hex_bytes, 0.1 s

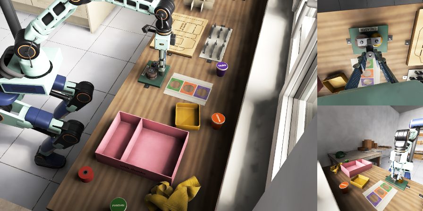R 34 936 1035, 0 100 0, 16 0 99, 27. Base. Camera 1732, 1 76 65, 100 -2 0

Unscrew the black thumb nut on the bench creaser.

80080080080380357BDF7800800800
